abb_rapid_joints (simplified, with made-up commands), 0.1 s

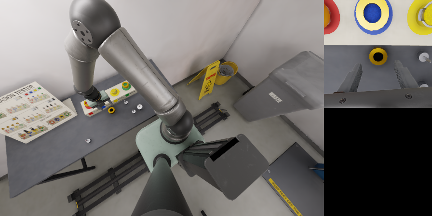R joints -20 38 22 113 -25 33 53, 416 286 89, 0 0 -100, 9 -100 0, 60. Torso joints 534. Base. Camera -20 120 754, 31 -20 -93, -53 -85 0
MoveAbsJ [-19.8,38.4,21.6,112.8,-24.6,33.2,53.0], v10, fine, tool0;
g_MoveTo 59.8;
Set_torso [533.6];
Set_base [0.0,0.0,0.0];

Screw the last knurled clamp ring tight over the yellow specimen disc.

MoveAbsJ [-18.3,40.2,23.7,113.4,-29.0,32.2,44.5], v100, fine, tool0;
Set_base [0.0,0.1,0.0];
